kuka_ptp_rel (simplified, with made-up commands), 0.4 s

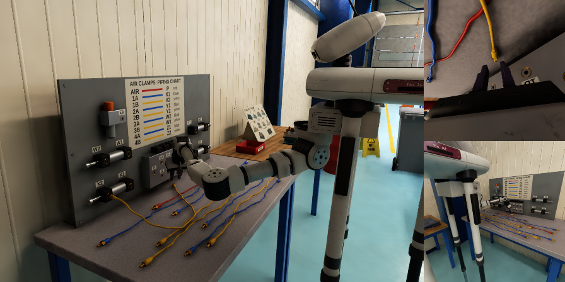R joints -50 76 81 95 -74 -71 -5, 864 -35 920, 39 -30 -87, 62 79 0, 26. Torso joints 664. Base. Camera 63 1070 1443, 46 -85 -24, -88 -48 1

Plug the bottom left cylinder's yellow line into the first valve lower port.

PTP_REL {A1 0.80, A2 -0.33, A3 0.17, A4 -0.91, A5 0.45, A6 0.37, A7 0.10}
